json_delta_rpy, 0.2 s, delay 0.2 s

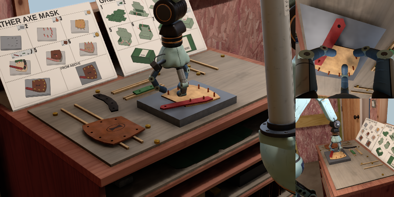R 375 73 57, -1 -3 -100, 96 -27 0, 46, tips 0 -31 133, 27 16 133, -27 15 133. Base. Camera -636 973 630, 72 -57 -40, -63 -77 -4

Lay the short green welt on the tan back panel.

{"arm": {"position": {"x": 46.8, "y": -3.2, "z": 1.2}, "rotation": {"roll": 0.6, "pitch": 0.0, "yaw": 4.4}}}
